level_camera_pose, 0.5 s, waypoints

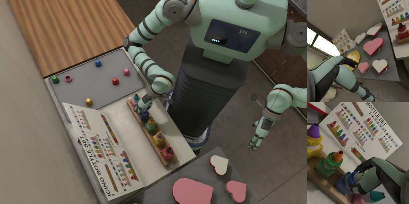R 23 1030 458, 0 100 0, -88 0 -48, 32, tips 11 15 105, 20 60 105, 4 61 105. L 460 892 297, 0 100 0, 31 0 95, 81, tips 13 10 103, 18 -89 104, 3 -90 105. Base. Camera 1137, 6 90 44, 100 -7 0
R506758364500600500412500452032t500500500i500500500m500500500 L615723324500600500531500595081t500500500i500500500m500500500 B500500500

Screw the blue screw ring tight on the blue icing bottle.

R506758365500600500412500452050t500491499i500510500m500510500
